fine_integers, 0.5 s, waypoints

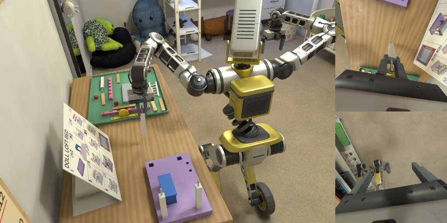R 320 -338 220, 0 0 -100, 0 -100 0, 110. L 0 504 193, 4 6 -100, 2 100 6, 19. Base. Camera -983 568 913, 79 -15 -60, -24 -97 -8
32034,-33807,22038,-31413,22,6,11000,-39,50397,19333,252,31011,899,1881,0,0,0

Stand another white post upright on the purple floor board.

32029,-33825,22045,-31417,23,-5,11000,-15227,49879,19653,-46,30797,1480,979,13,-1,0
